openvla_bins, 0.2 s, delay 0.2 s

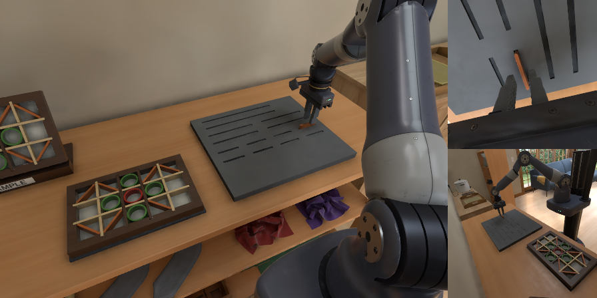R 301 -109 919, 0 73 68, -40 -62 67, 22. Base. Camera 605, 0 -73 -68

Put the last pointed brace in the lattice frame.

128 135 134 128 127 129 51 128 128 128
